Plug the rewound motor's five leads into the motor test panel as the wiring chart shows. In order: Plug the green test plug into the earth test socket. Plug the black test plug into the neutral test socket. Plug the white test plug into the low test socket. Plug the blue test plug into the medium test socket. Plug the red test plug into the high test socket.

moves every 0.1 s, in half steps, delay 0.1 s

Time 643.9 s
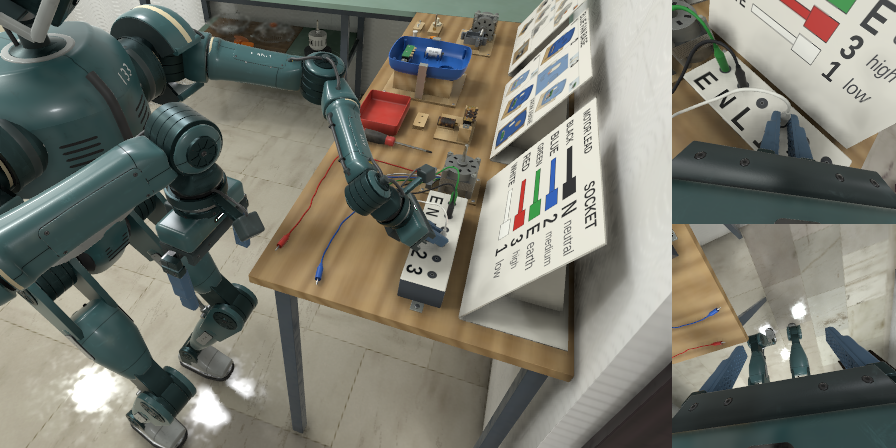C544 R461624354499600500457500410110e406583303 L555664409572567517523500403012e494613470

L497498500
L497498500
L497498500e502492501
L496494499
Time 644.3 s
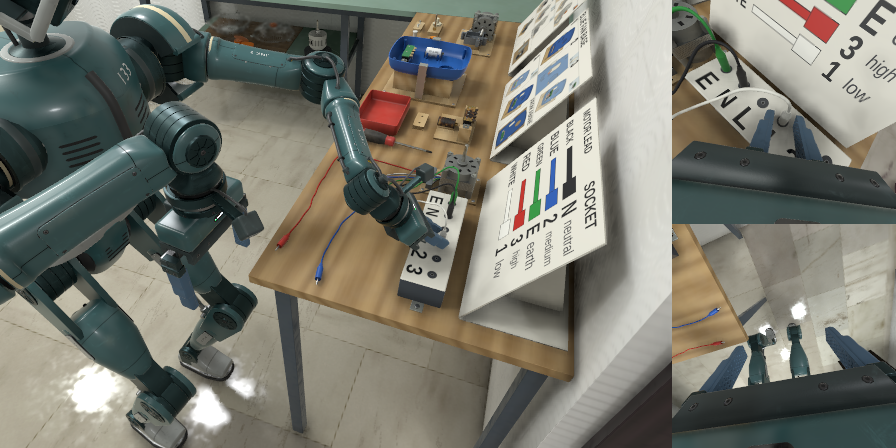C544 R460624354500600500457500410110e406583303 L555663409572567517523500403028e494613470

L490490496499498502500
L478484494493494508500
L467482492487490512500
L454480492479484519500
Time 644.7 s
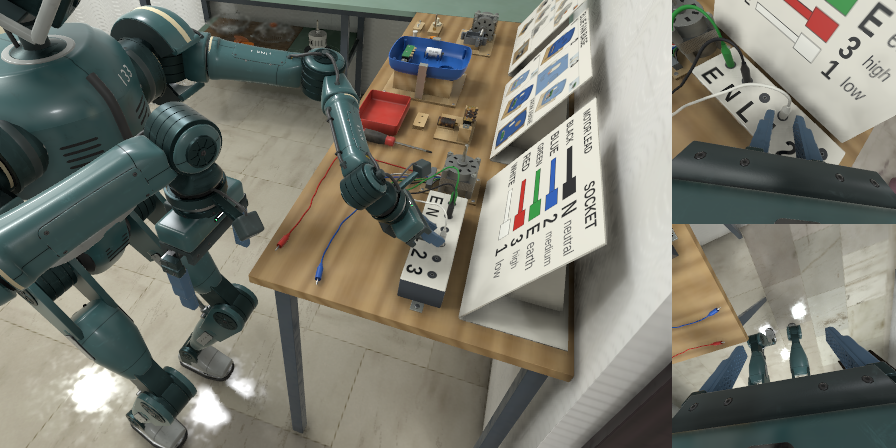C544 R460624354499600500457500409110e406583304 L551661408569570517526497403028e495611470

L444480491472478526500
L437484490467474532500
L433488489466472534500e499500523
L431494491464472532500
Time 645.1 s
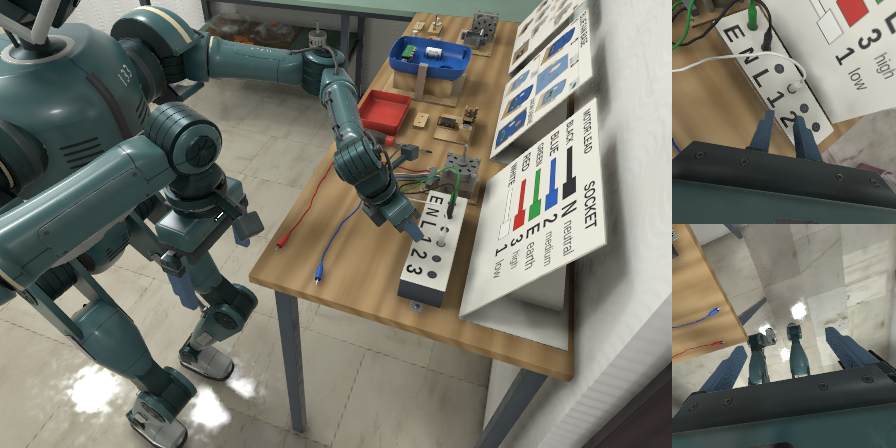C544 R460624354499600500457500409110e406583304 L538657406551585509544483412028e495611473

L430498489463472534500
L430504489464472535500
L431508491464470535500
L431512491463470534500
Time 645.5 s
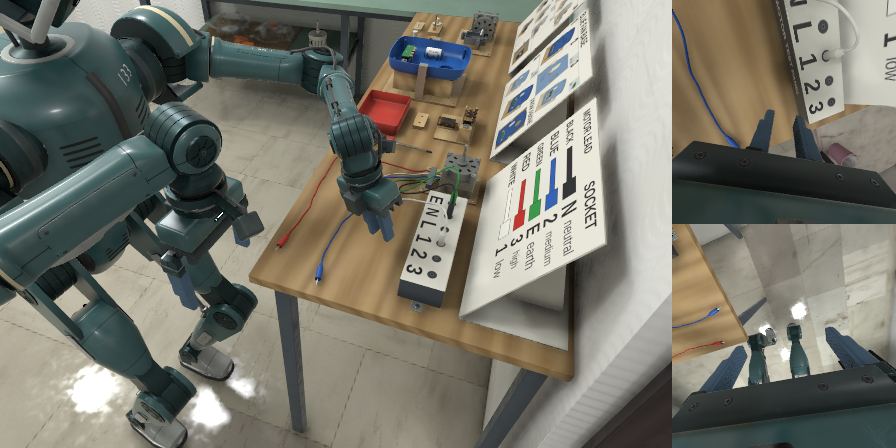C544 R460624354499600500457500410110e406583303 L523657403528596492566475429028e494614480

L433516489463472534500
L435520489463472534500e482532548
L438524492463472534500
L443528493463472534500
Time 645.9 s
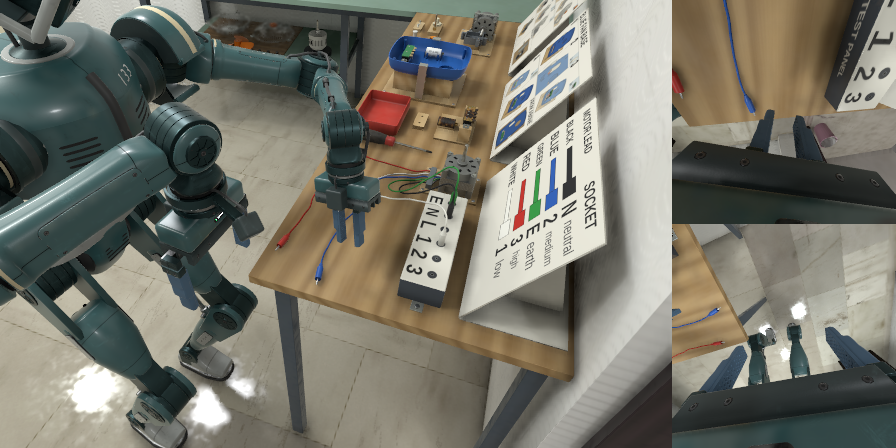C544 R460624354499600500457500410110e406583303 L508661401508595469586478453028e491622489

L446534492464472535500
L457534492466474534500
L467534492465476531500
L481530494472480523500
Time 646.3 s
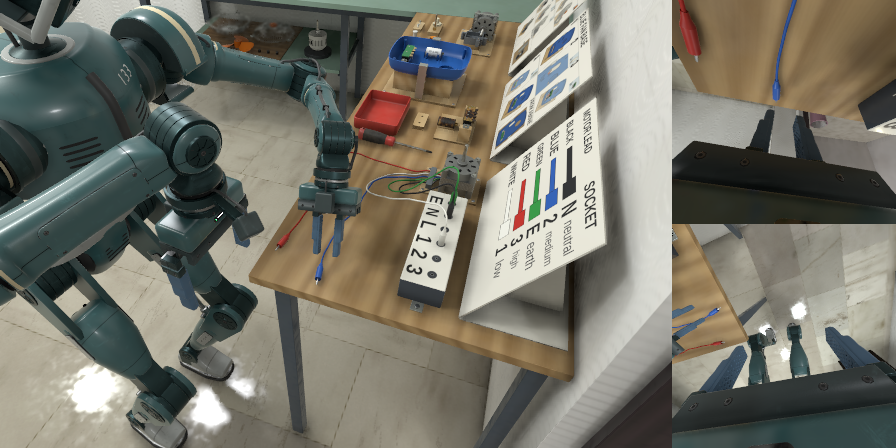C544 R460624354500600500457500410110e406583303 L497668399494583444597492477028e484631501

L491524495481486515500
L497512497489492509500
hold
hold
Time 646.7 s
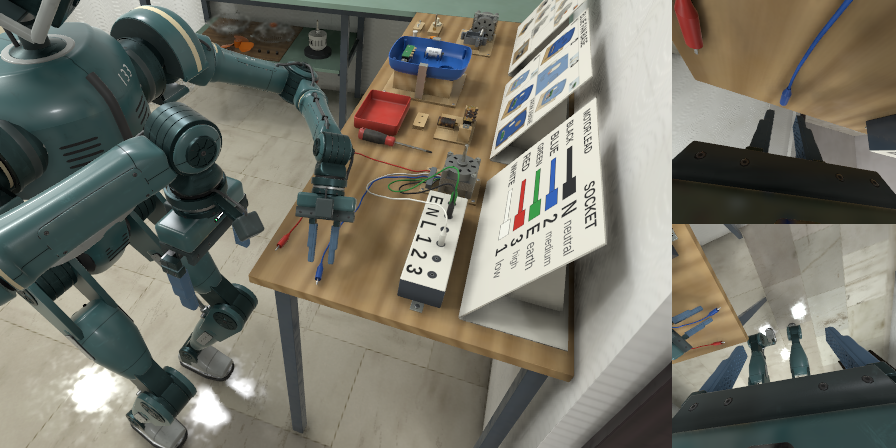C544 R460624354500600500457500410110e406583303 L495672399491574433599500487028e478635507

hold
hold
L497518500
L496534499
L496538499
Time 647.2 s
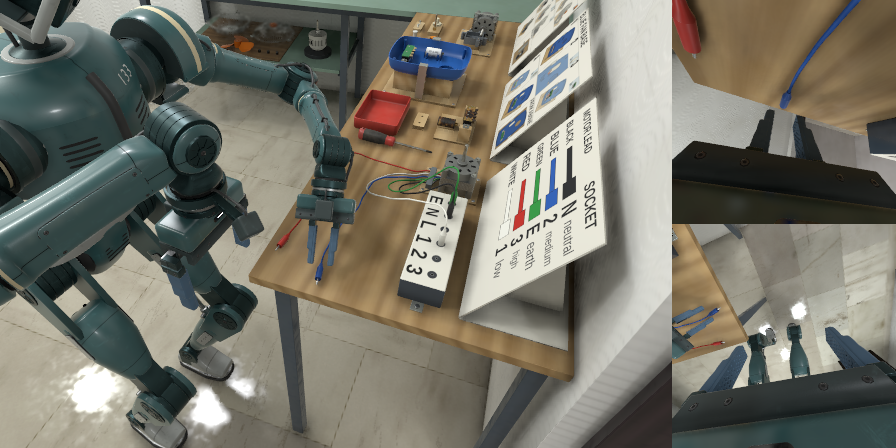C544 R460624354500600500457500410110e406583303 L495675399491574434599500486028e478636507

L497530500
L500522500
L500512500
L500506500
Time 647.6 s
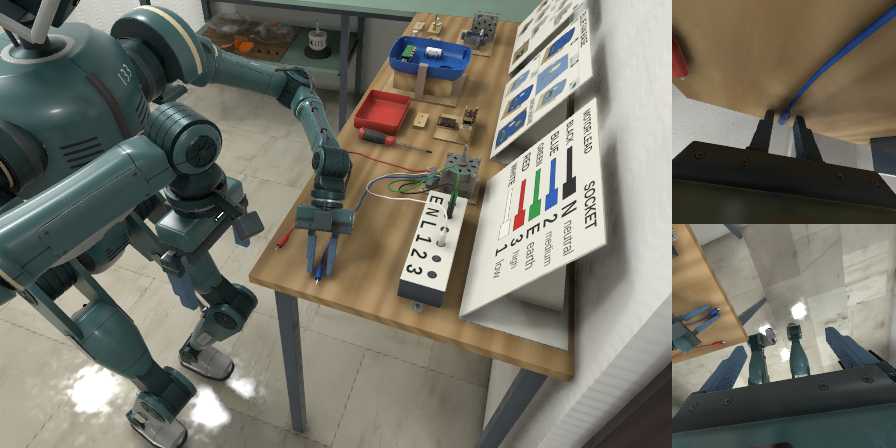C544 R460624354500600500457500409110e406583304 L495680399491574433599500486028e477639507

hold
L500504500502502501500
hold
hold
L500504500502500501472
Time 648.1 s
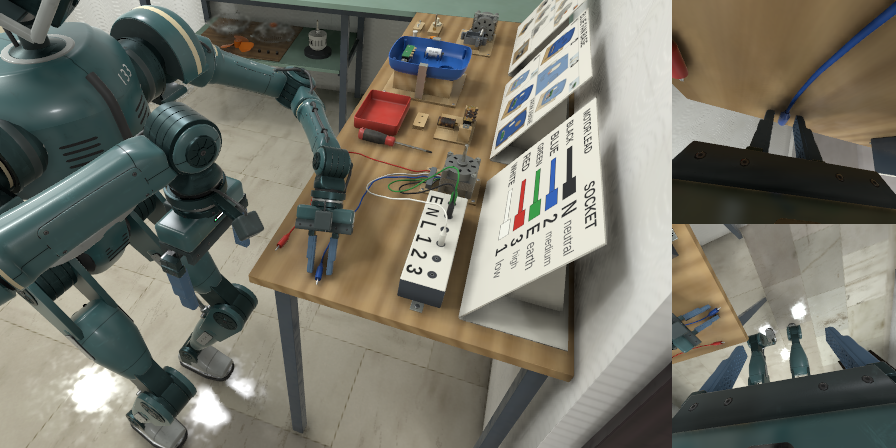C544 R460624354500600500457500409110e406583303 L495680399490574434599500485028e477639507

hold
hold
hold
L497502500501500498500
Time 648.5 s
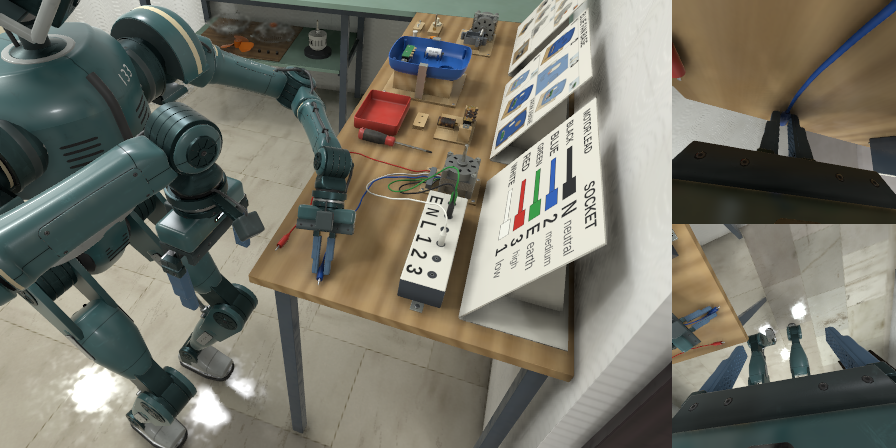C544 R460624354499600500457500410110e406583303 L495680399490574434599500486012e477639506

L499494502505504497500
L502482501511508491500
L510464501517514483500
L519454503525520477500e537462466
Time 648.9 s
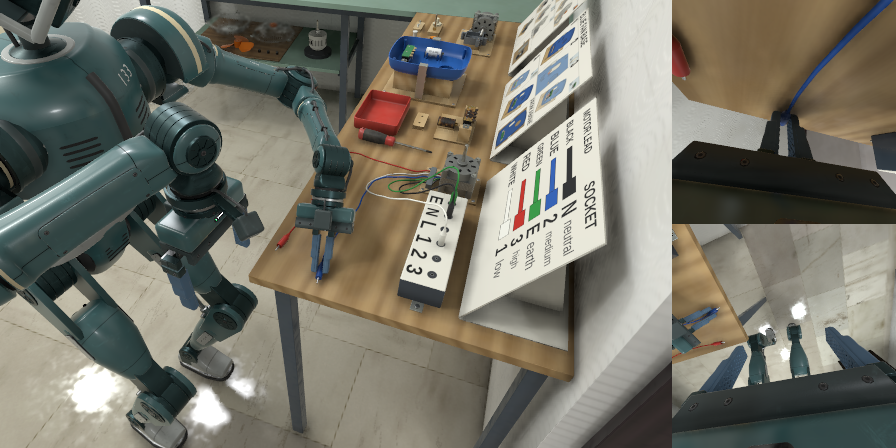C544 R460624354499600500457500410110e406583303 L495678399491577437598497483012e478637505

L533452502533524471500
L544452501537528466500
L554456499539530465500
L559460499539530465500
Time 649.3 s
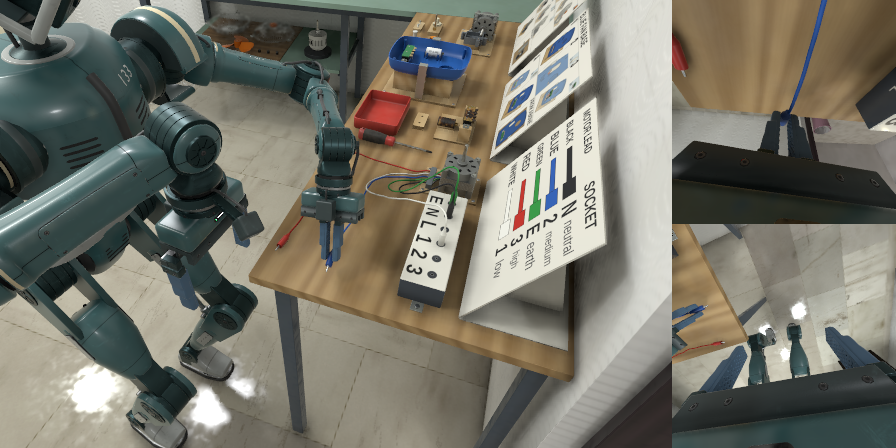C544 R460624354499600500457500410110e406583304 L502668399500590457591483463012e487629495

L564466500537528466500
L569470499537528466500
L571474498539528465500
L572476496537528463500
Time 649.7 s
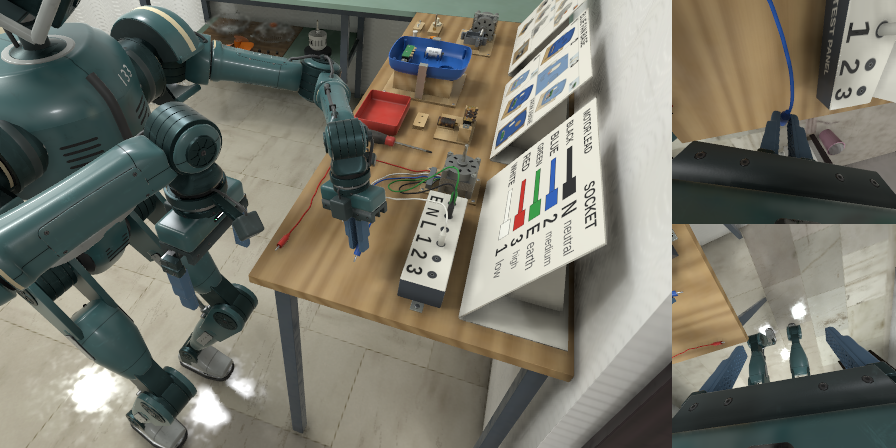C544 R460624354500600500457500410110e406583304 L516660399518597483575476438012e493619481

L575480496536530465500e509458447
L576484497537530466500
L576488497536528465500
L575494499537528463500
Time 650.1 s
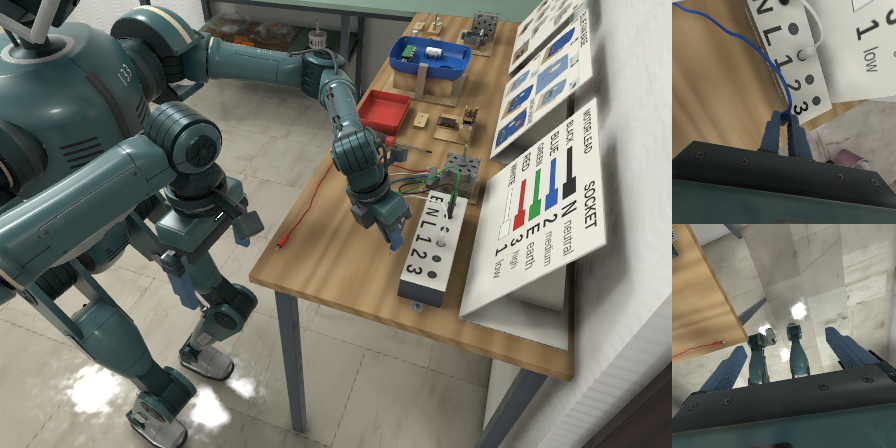C544 R460624354500600500457500409110e406583304 L532655398541591504552480417012e495611469

L571498501536528465500
L561502500532528469500
L544506501527522475500
L527508502519516482500
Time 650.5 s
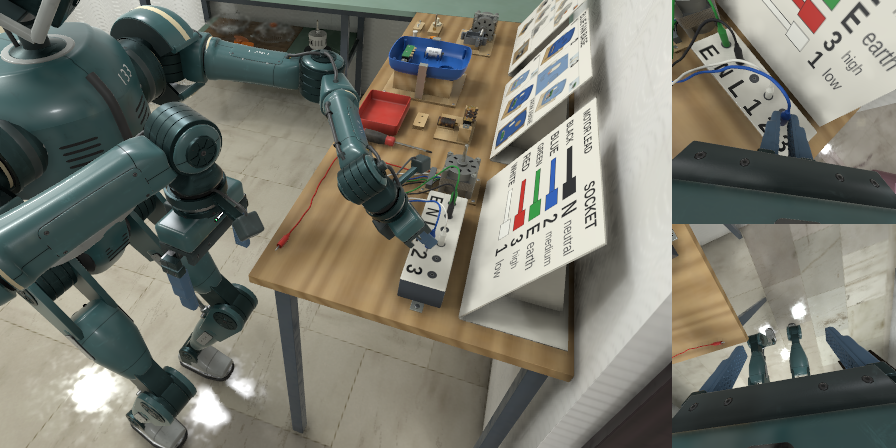C544 R460624354499600500457500410110e406583303 L548654399565574516530494405012e494608462

L514506502509508489500
hold
hold
hold
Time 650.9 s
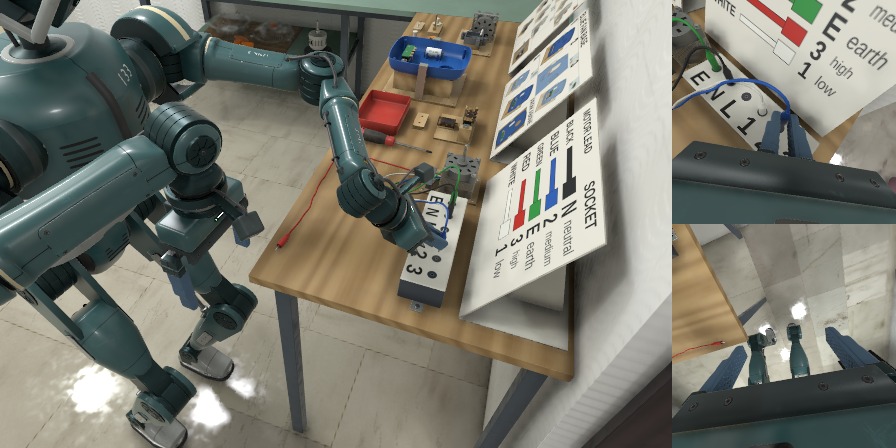C544 R460624354499600500457500409110e406583303 L552655399573567517523500403012e494609461

L499512502e500500500
L497524500499500502500e500504497
L498524499
L500518500
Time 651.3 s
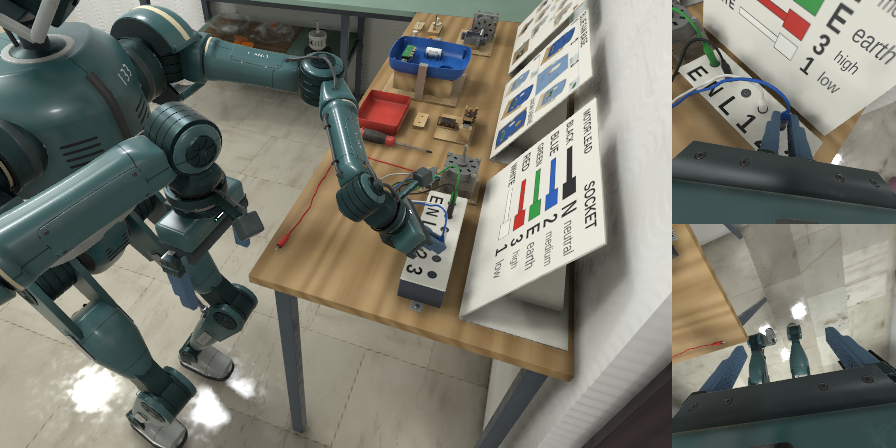C544 R460624354500600500457500410110e406583303 L551658399572567517523500403012e494609461

L500516500
L500518500
L498524499
L497528500
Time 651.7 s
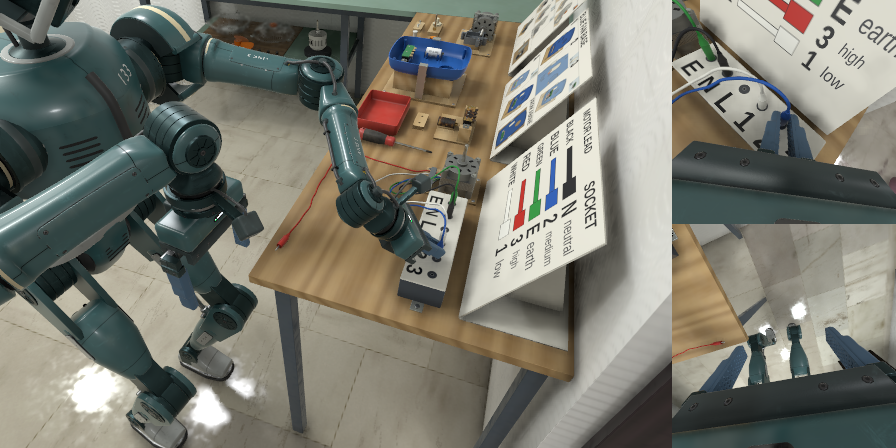C544 R460624354500600500457500410110e406583303 L551661399573567517523500403012e494611461

L499528502
L499532502
hold
L500520500
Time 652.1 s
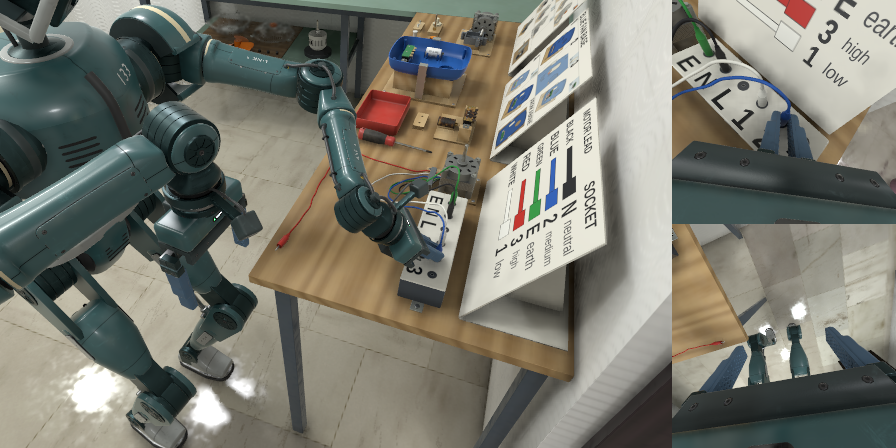C544 R460624354500600500457500410110e406583303 L551663399574565517523499403012e494613460

L500514500
L500508500
L499502502
L499496502
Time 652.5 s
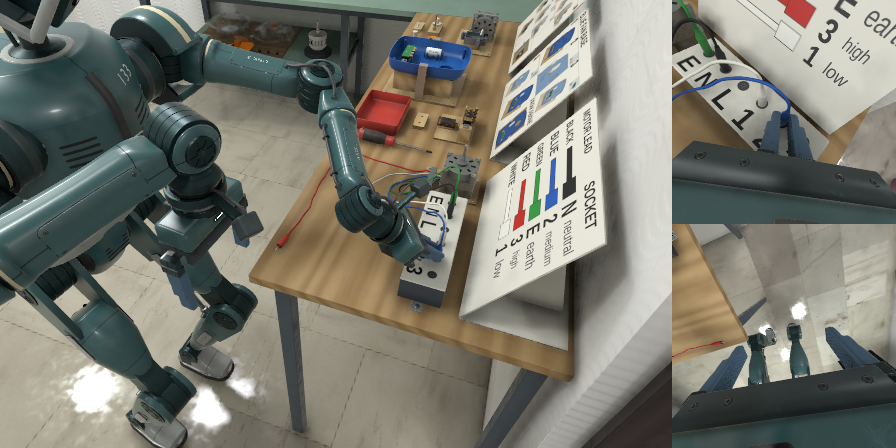C544 R460624354500600500457500410110e406583303 L551663399573566517523500403012e494613460

hold
hold
hold
L497496500502500501516
hold
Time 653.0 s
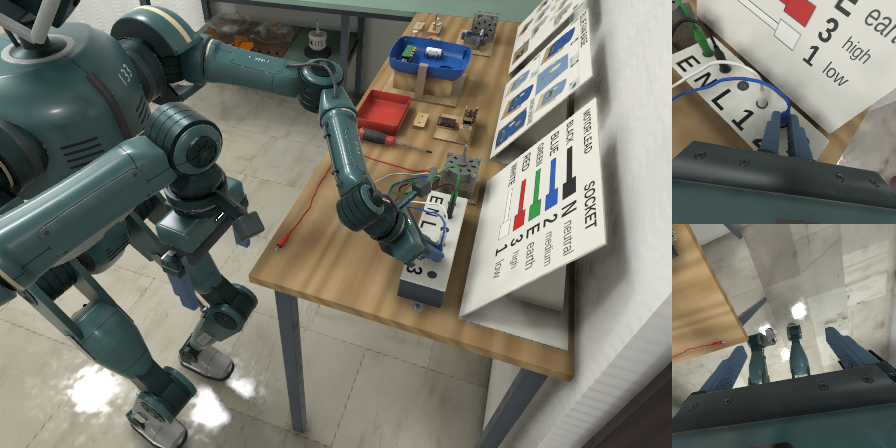C544 R461624353499600500457500410110e406583303 L552663399572567517523500403012e494612461

hold
L496498499
L494494498
L487488497499498502500
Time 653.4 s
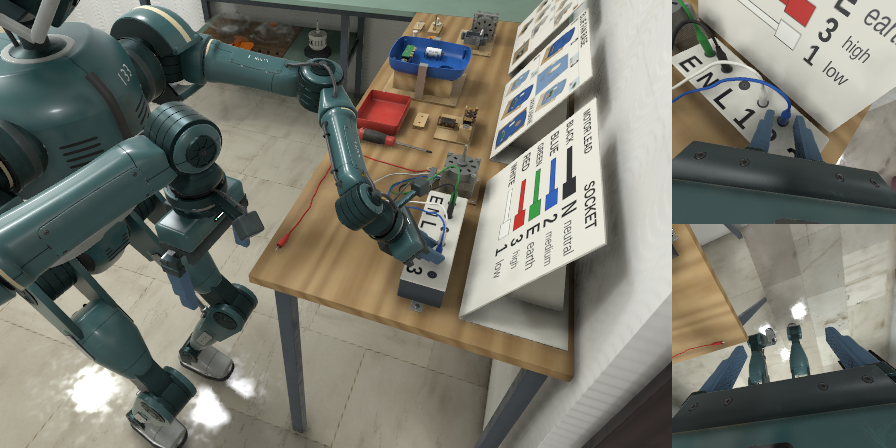C544 R460624354500600500457500409110e406583304 L551663399572567517523500403028e494612461

L472482499495496506500
L456478499488494514500e504486517
L438476504483488522500e505482525
L424478508477482530500
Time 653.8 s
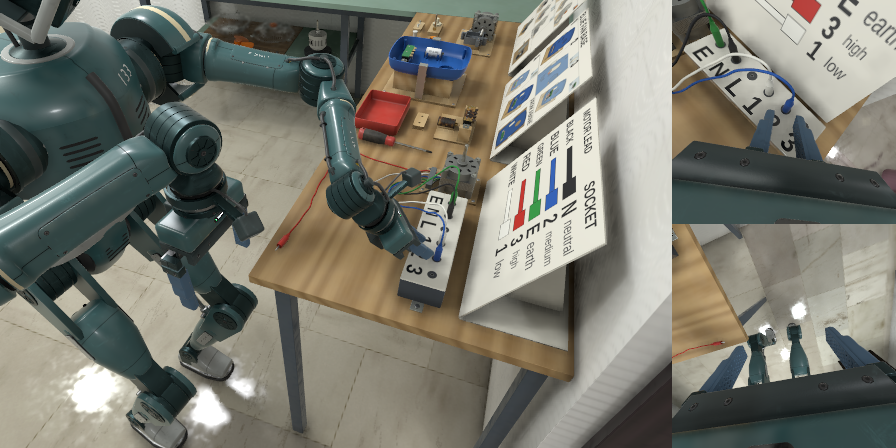C544 R460624354499600500457500409110e406583303 L543659398566574515527496404028e494610463

L417486516473480535500
L414494520472480539500
L414498523470478540500
L415502524470478540500e494518561
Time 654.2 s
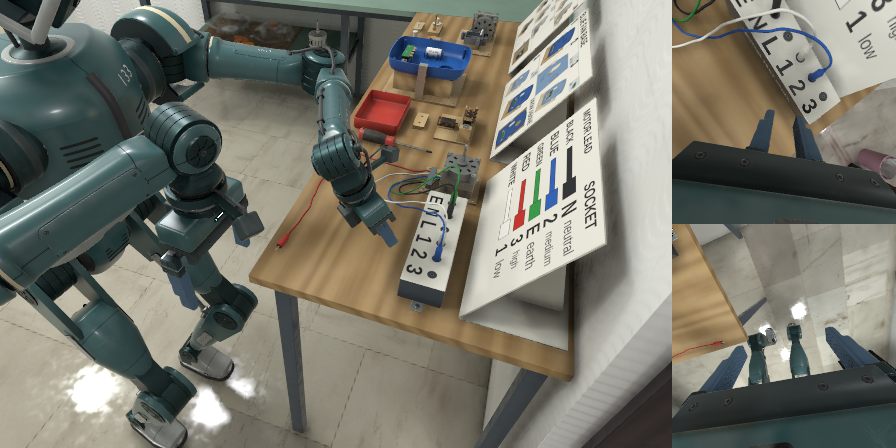C544 R460624354499600500457500409110e406583304 L525656402543590506543485411028e495611472

L415508527470478540500e491520569
L415512527470478540500
L417516529470478540500
L418516530469478539500
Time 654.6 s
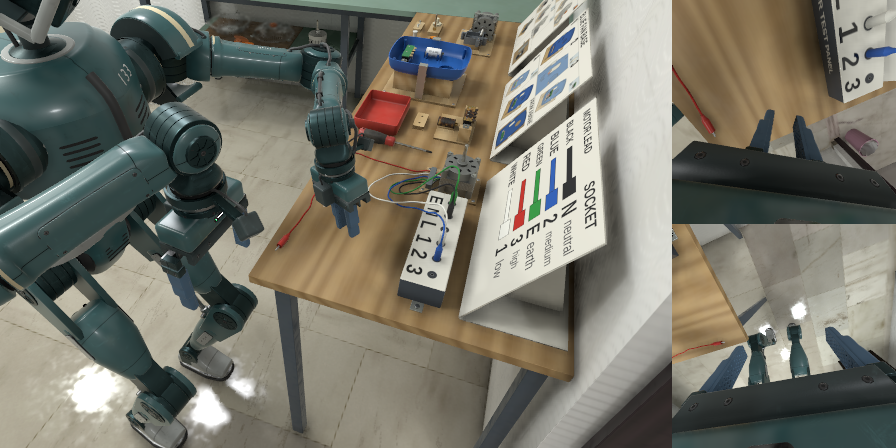C544 R460624354499600500457500410110e406583303 L506658408515598488561481423028e493615486

L420520531469480539500
L421524530470480540500
L425526528470478540500
L430528529470478540500
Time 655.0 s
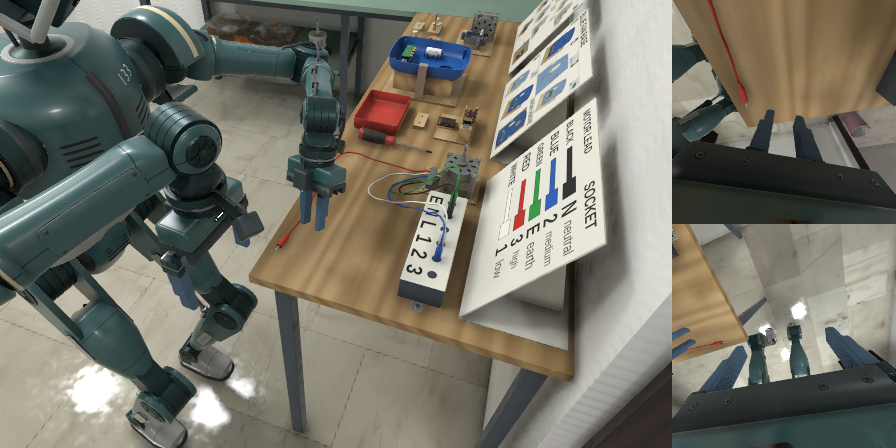C544 R460624354499600500457500410110e406583303 L489662414490594466577486438028e486622504

L438532526470480538500e445502582
L449534519473482535500
L468532512478486528500
L485526505484490521500
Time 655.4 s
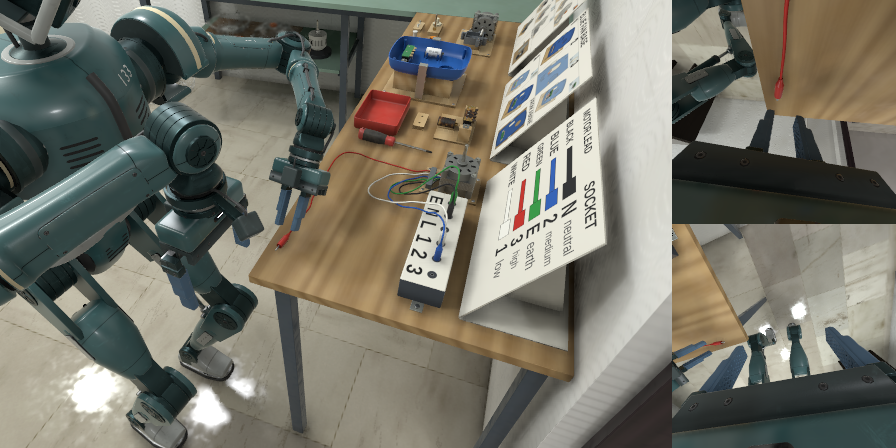C544 R460624354499600500457500410110e406583304 L477669419473579445588496452028e474624521

L495516503491494511500
L499506502497498503500
hold
hold
L497518500
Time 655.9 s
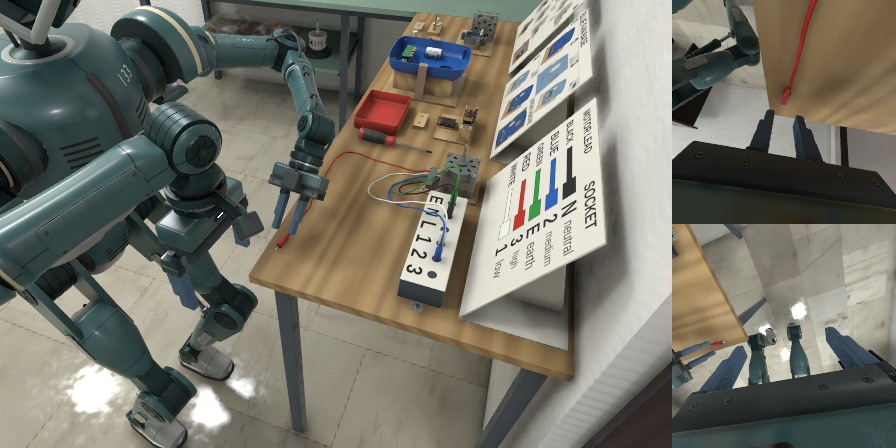C544 R460624354500600500457500410110e406583304 L475672420470574440590500456028e471624524

L494534500
L496536502
L499530502
L500520500
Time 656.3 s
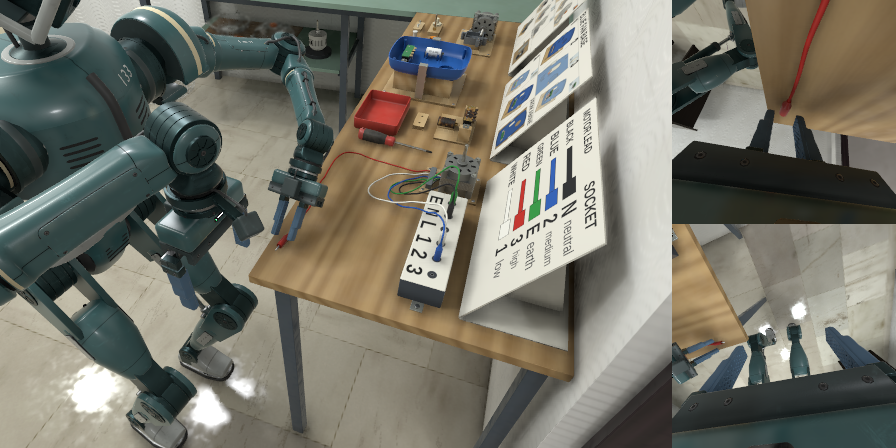C544 R460624354499600500457500410110e406583304 L475678420470574440590500455028e470626524

L498512499
hold
hold
L500504500502502501472
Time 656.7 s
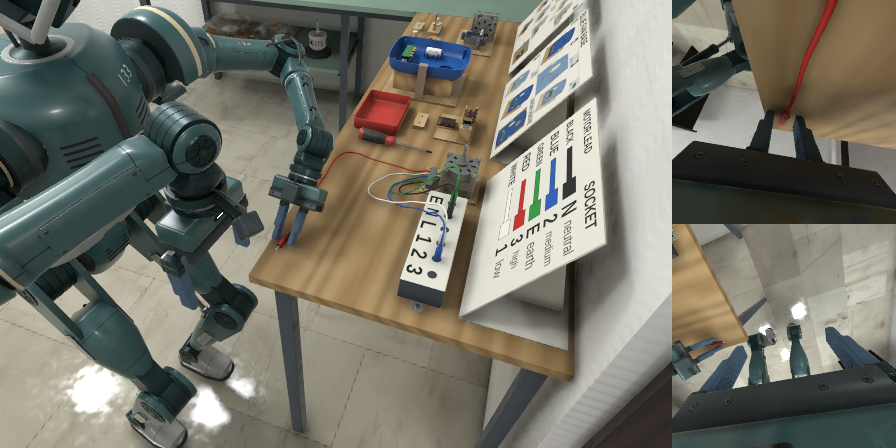C544 R460624354500600500457500409110e406583304 L475680420470574440589500455028e470627524

hold
hold
hold
hold
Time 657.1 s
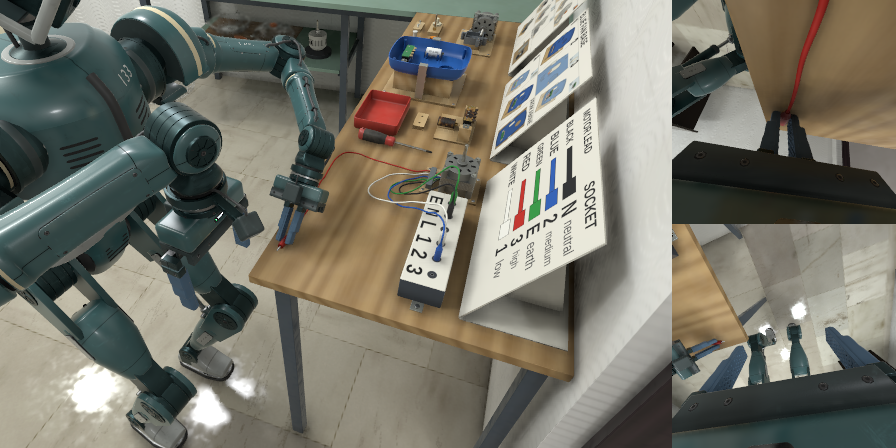C544 R460624354500600500457500409110e406583303 L475680420470574440589500455012e470627523

hold
L499496502503500497500
L502482501507504492500
L512464495513508485500
L527450487520512477500
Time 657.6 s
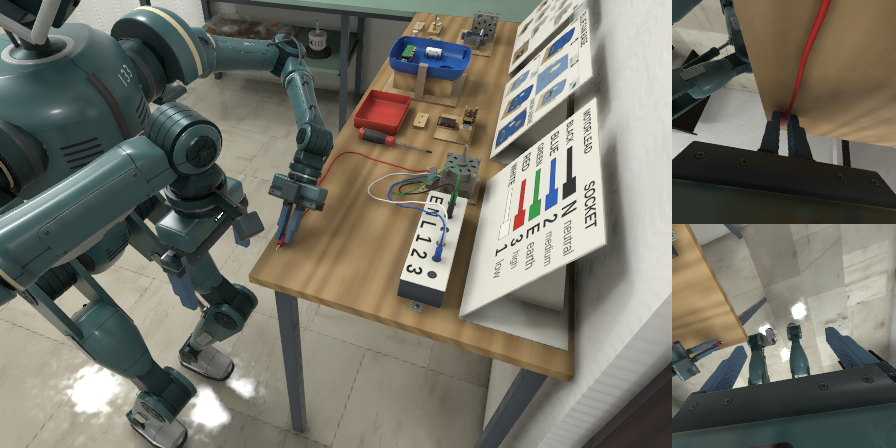C544 R460624354499600500457500410110e406583304 L475679420471576442589498454012e471627523

L545448478523516470500
L562452469527520465500
L574458464531522461500
L578464462533522459500
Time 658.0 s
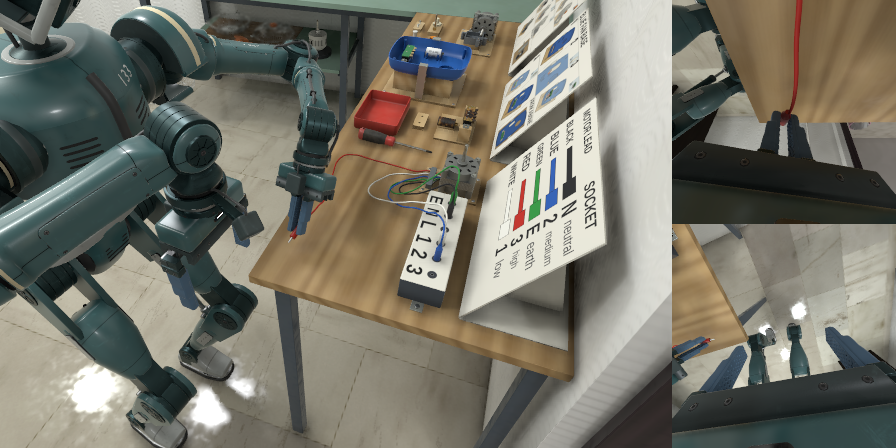C544 R460624354500600500457500410110e406583304 L484668415483590459581489443012e481625511

L582468460530522460500e548468402
L584472459530522460500e539464407
L586476458530520460500e530462407
L586480458531520458500
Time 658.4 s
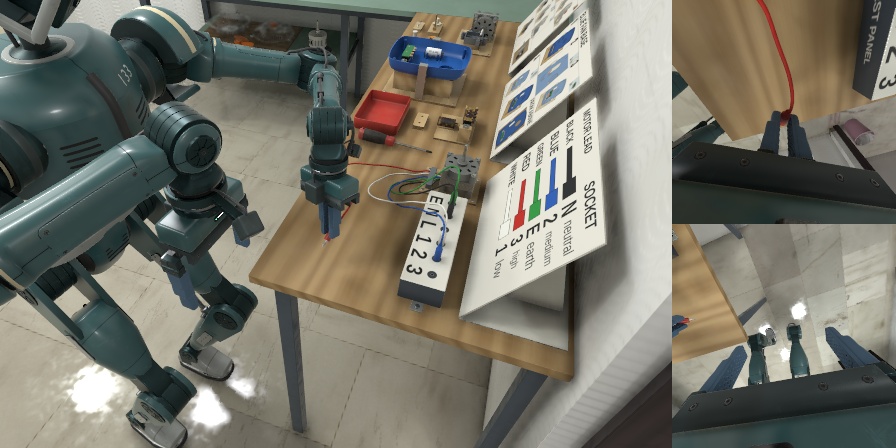C544 R460624354500600500457500410110e406583304 L502660407507598483566482427012e491619490

L588484460533522459500
L591486460531522461500
L592488458530522460500
L594492459530522460500e496474428
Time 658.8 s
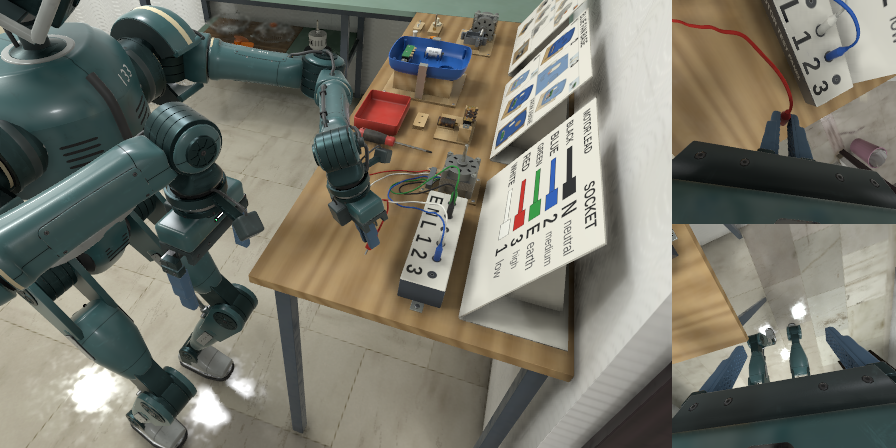C544 R460624354499600500457500410110e406583304 L522656398535594503548485414012e495612470

L588496465530522460500e493478438
L580500472527522463500e492486445
L567506481523520467500
L550510491519516475500
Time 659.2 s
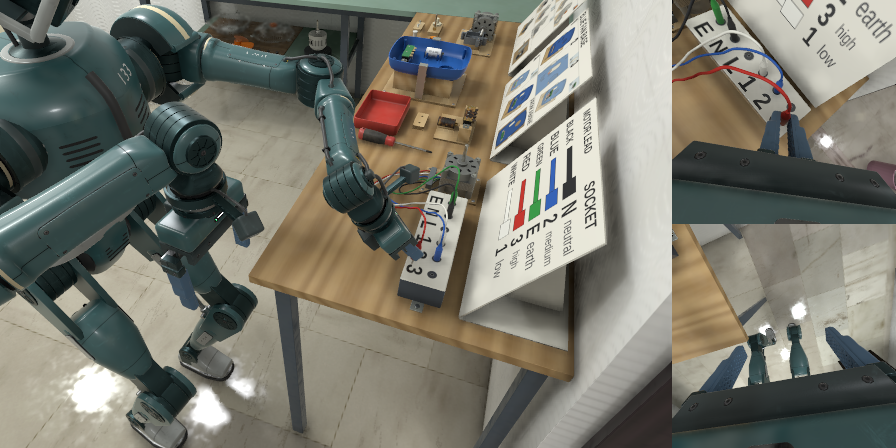C544 R460624354499600500457500410110e406583303 L541654390562577515531494405012e493607455

L528510498512510484500
L510508501
L503504500
hold
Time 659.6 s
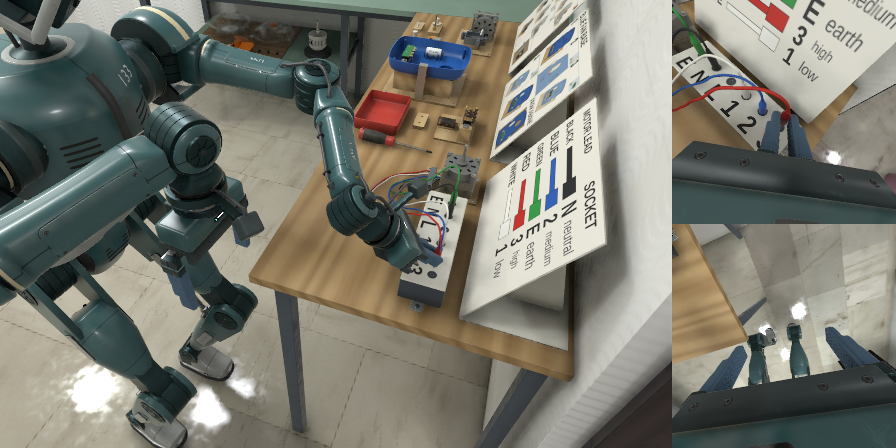C544 R460624354499600500457500410110e406583304 L548655389573567517523500403012e492608452

hold
hold
L497512500
L497522500
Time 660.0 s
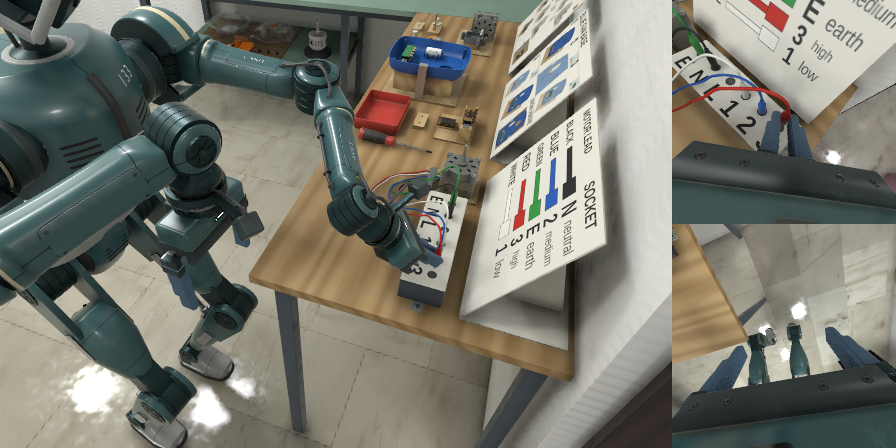C544 R460624354500600500457500409110e406583304 L548656389572567517523500403012e492608452

L500524500
L500520500
L500518500
L500518500
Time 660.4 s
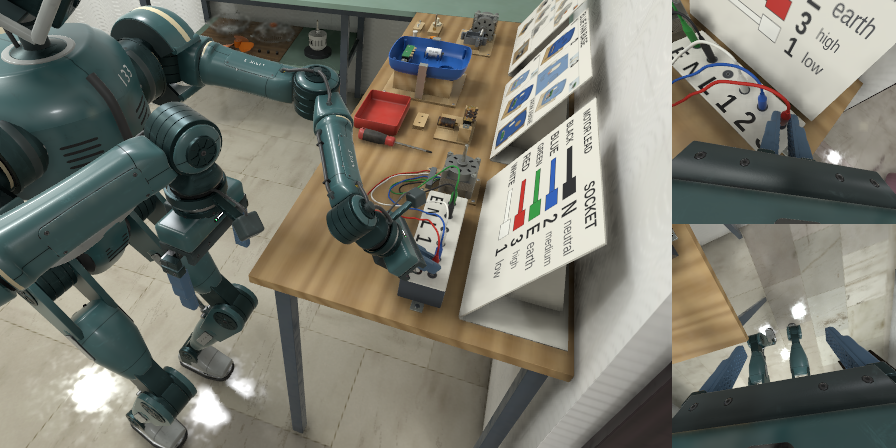C544 R460624354499600500457500409110e406583304 L548660389572567517523500403012e492611452

L498522499
L498528499500500503500
L500530500
L500532500
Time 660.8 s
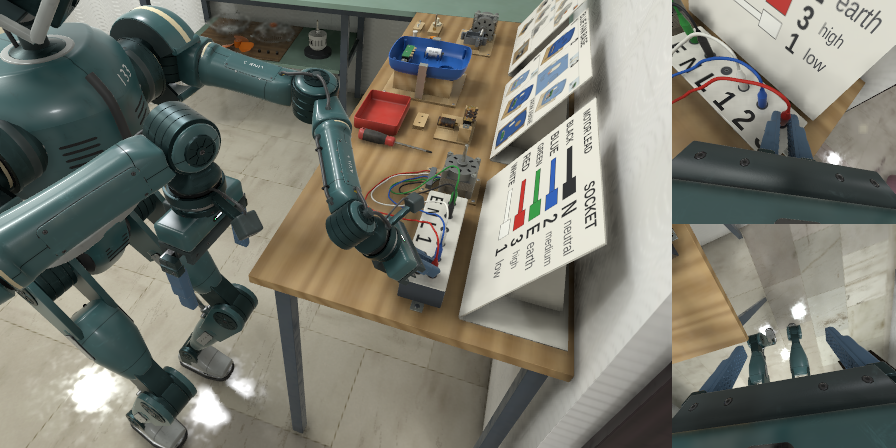C544 R460624354500600500457500409110e406583304 L548663389573566517523500403012e492612451

hold
L500520500
L500514500
L500508500
L500502500
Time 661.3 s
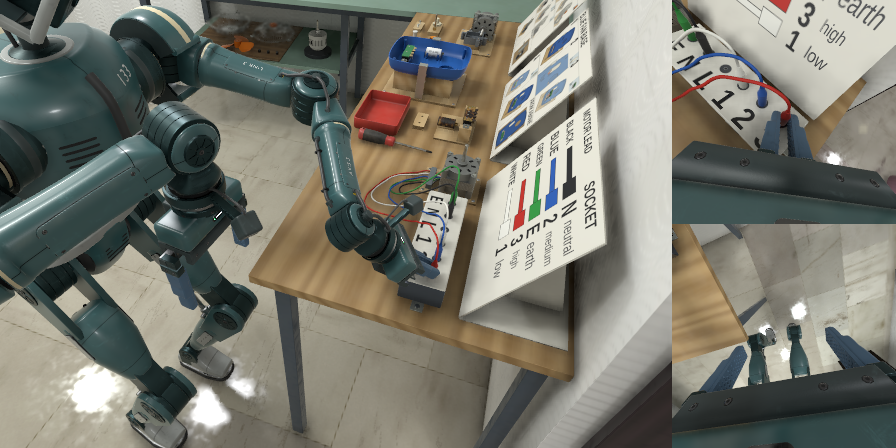C544 R460624354500600500457500409110e406583304 L548664389573566517523500403012e491613451

L500496500
hold
hold
hold
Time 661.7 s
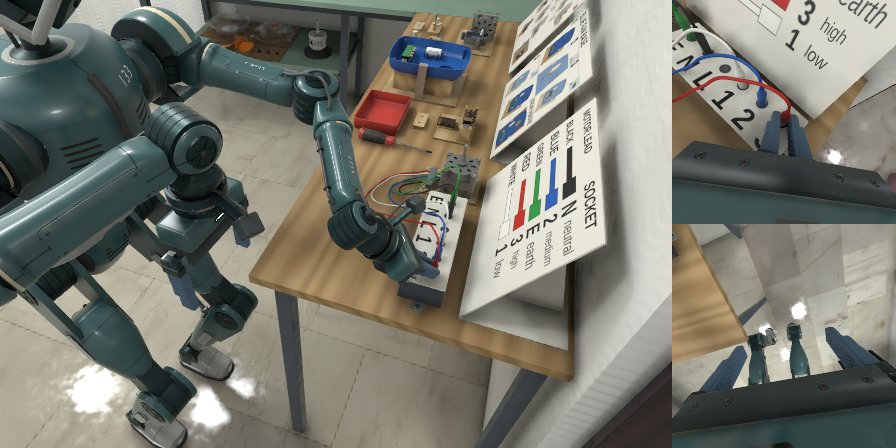C544 R461624354499600500457500410110e406583304 L548664389572567517523500403012e492613451

L497496500500500500528
hold
hold
L498500499
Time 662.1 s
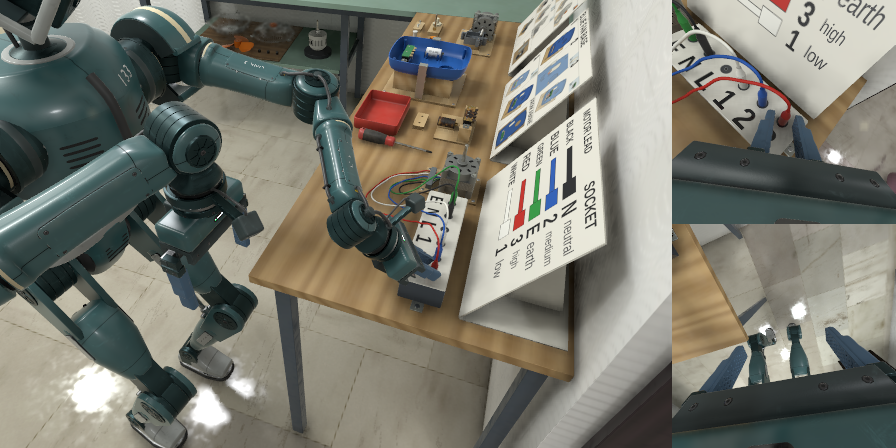C544 R460624354500600500457500410110e406583304 L548663389572567517523500403031e492613451

L491492498
L485482495e502482501
L483466496
L480448496
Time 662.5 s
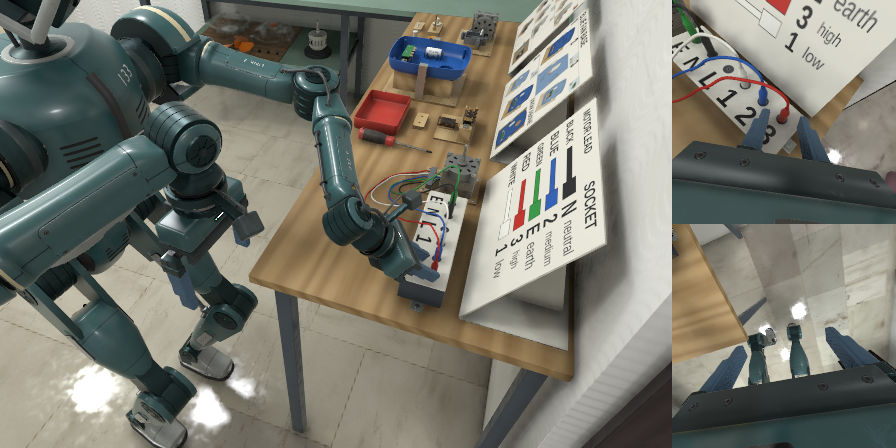C544 R460624354500600500457500409110e406583304 L546660388572567517523500403040e492611451

L480428496
L483416496
L484416497
L483426496e500458494
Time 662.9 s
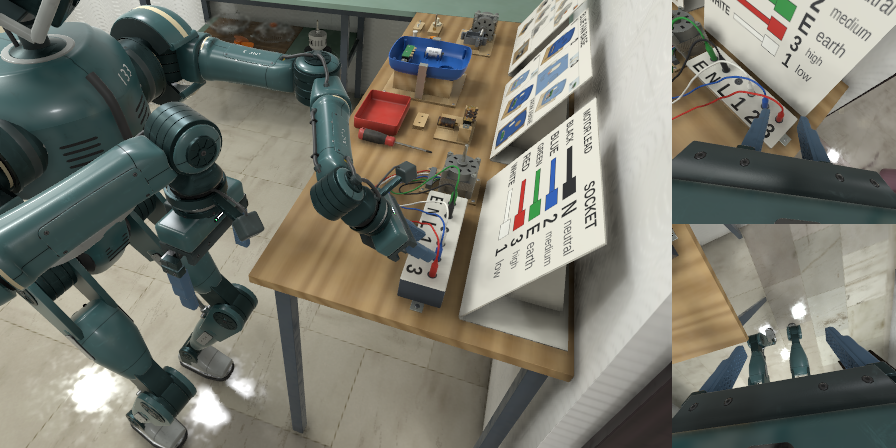C544 R460624354499600500457500409110e406583303 L541644387572567517523500403040e493604452

L478444494
L478464494
L489486498
hold
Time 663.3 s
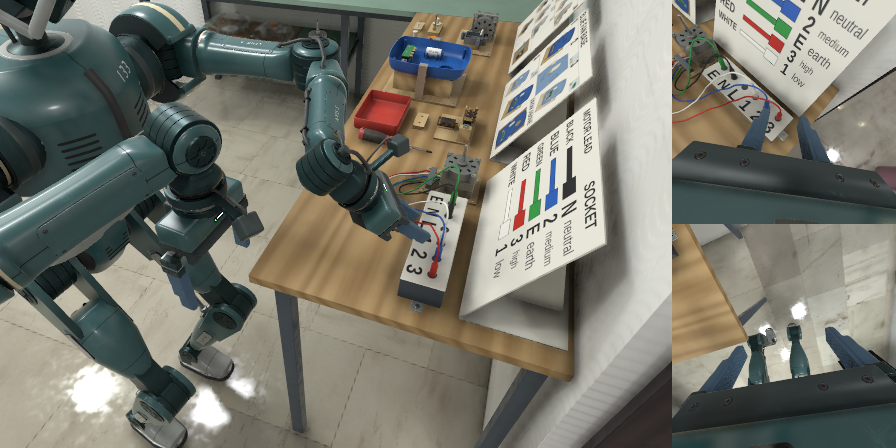C544 R460624354500600500457500410110e406582303 L537633386572568517523500403040e492597452

L500500500
hold
hold
hold
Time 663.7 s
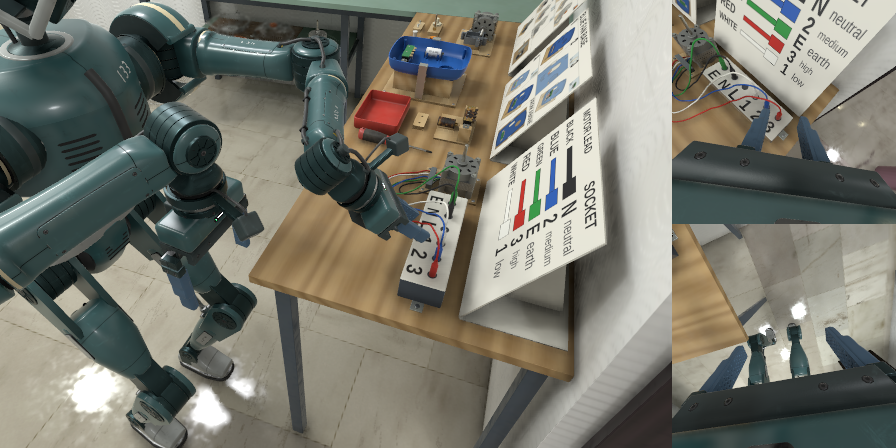C544 R460624354500600500457500410110e406582303 L537633386572568517523500403040e492597452

hold
hold
hold
hold
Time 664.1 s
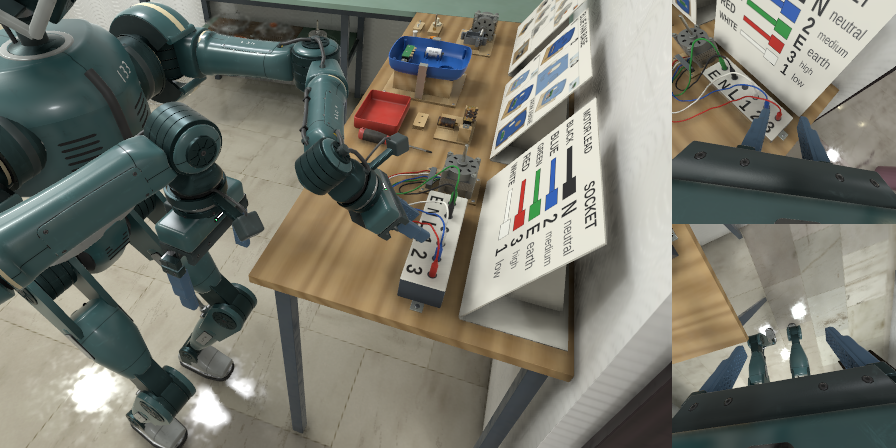C544 R460624354500600500457500410110e406582303 L537633386572567517523500403040e492597452

done
